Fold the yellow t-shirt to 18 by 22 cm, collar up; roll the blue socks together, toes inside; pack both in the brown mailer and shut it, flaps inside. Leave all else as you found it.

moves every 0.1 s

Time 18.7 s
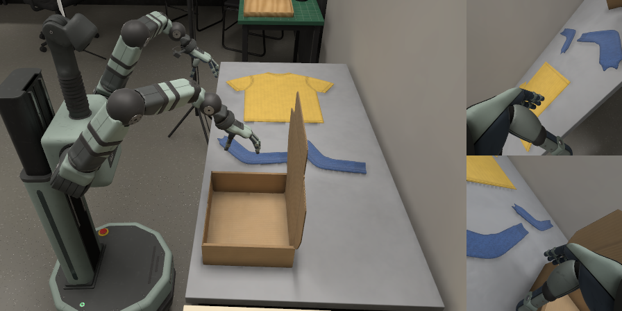C539 R507696506500600500600500502081t513490603i518589604m503590605r489590602e433629461 L472686614500600500400500498081t513510603i518411604m503411605r489410602e421623562

R499499499 L499499499
R499497499 L499497499
R499492499e501494501 L499492499e501493500
R499485499e502486500 L499485499e502485500
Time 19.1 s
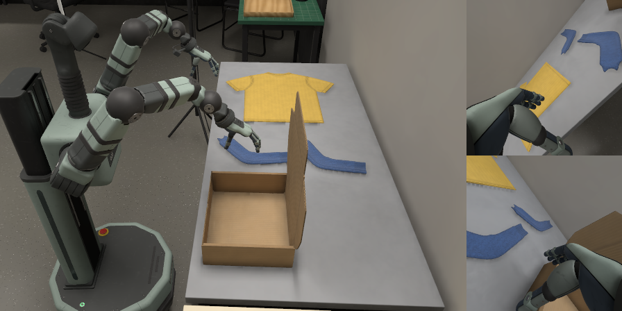C539 R507694506500600500600500502081t513490603i518589604m503590605r489590602e433628461 L472684614500600500400500498081t513510603i518411604m503411605r489410602e421622562

R499479499e502480500 L499478499e501480500
R498475499e500479501 L499474499e500478501
R499473499e499478501 L499473500e499478501
R499476500e500479501 L498476500e500479501
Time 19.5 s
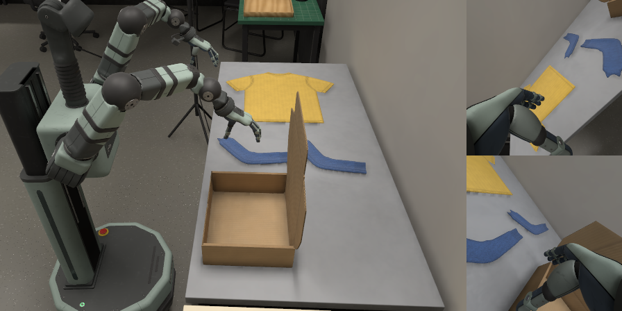C539 R507683506500600500600500502081t513490603i518589604m503590605r489590602e432619461 L472672614500600500400500498081t513510603i518411604m503411605r489410602e420612562

R499479500e501480501 L499479499e501480500
R499479499e501481501 L499479499e501480500
R499479499e501481500 L499479499e501481500
R499480499e502481500 L499480499e502481500
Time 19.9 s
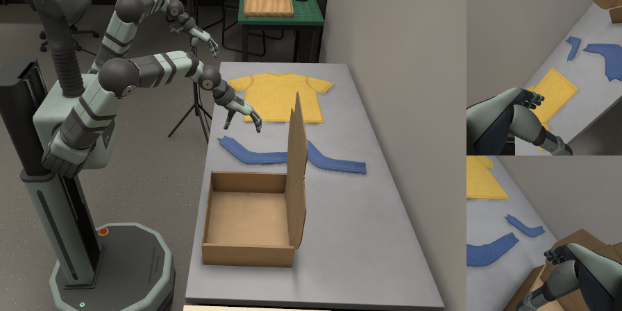C539 R507674507500600500600500502081t513490603i518589604m503590605r489590602e432610461 L472663614500600500400500498081t513510603i518411604m503411605r489410602e420603562

R499480499e502481500 L499480499e502480500
R499479499e501480501 L499479499e501480500
R499479499e501480501 L499479499e501480500
R499483499e503482500 L499482499e503481500
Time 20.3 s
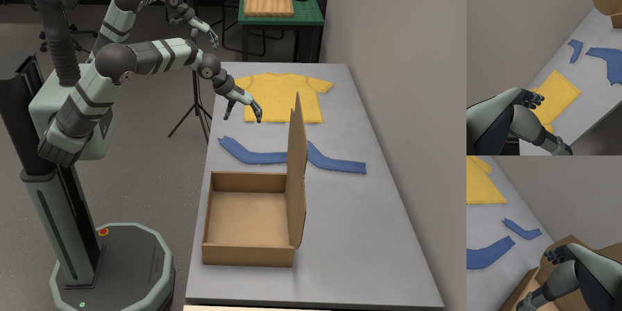C539 R507665506500600500600500502081t513490603i518589604m503590605r489590602e432600461 L472655614500600500400500498081t513510603i518411604m503411605r489410602e420594562

R499489499e504487500 L499489499e504486500
hold
hold
hold
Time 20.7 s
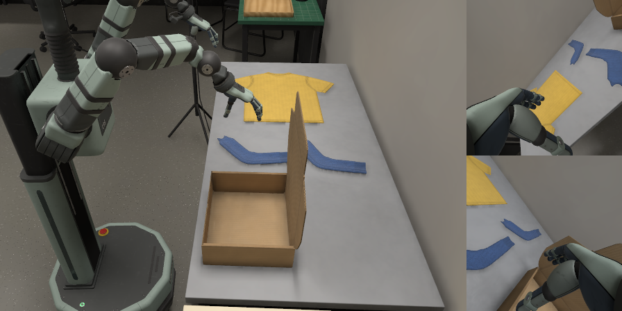C539 R507664506500600500600500502081t513490603i518589604m503590605r489590602e433597461 L472654614500600500400500498081t513510603i518411604m503411605r489410602e421591561

hold
hold
B500501500
B501505500
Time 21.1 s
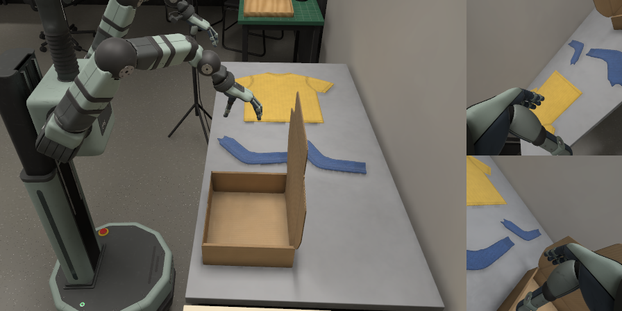C539 R507663507500600500600500502081t513490603i518589604m503590605r489590602e433597461 L472653614500600500400500498081t513510603i518411604m503411605r489410602e421591562

L499499500 B503512499
B505520498
B507527498
B508533498
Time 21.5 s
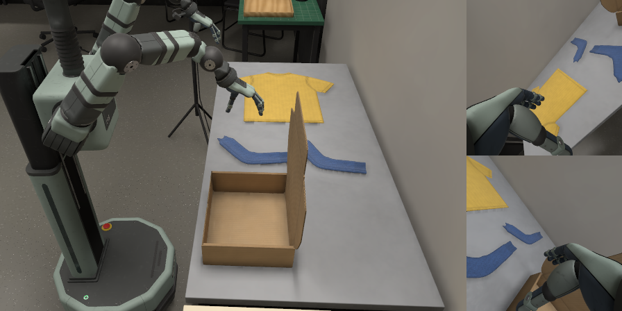C539 R509663515500600500600500502081t513490603i518589604m503590605r489590602e434597469 L475653623500600501400500499081t513510603i518411604m503411605r489410602e423591569

B510538498
B511544497
B512549497
B513554496
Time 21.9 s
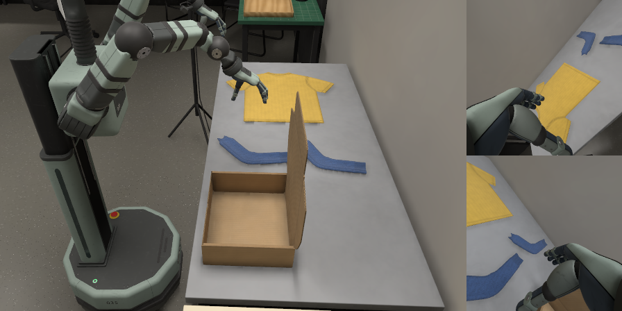C539 R514663534500600500600500501081t513490603i518589604m503590605r489590602e438597487 L480653642500600501400500500081t513510603i518411604m503411605r489410602e428591588

B514558496
B515561496
B516563496
B516565496
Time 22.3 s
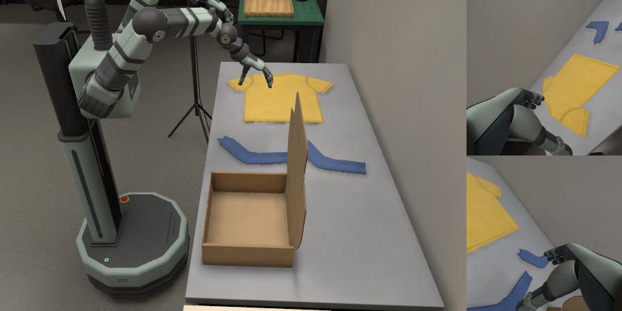C539 R520663560500600500600500500081t513490603i518589604m503590605r489590602e444597513 L488653668500600500400500501081t513510603i518411604m503411605r489410602e435591614

B516565496
B516565496
B516565495
B516563495
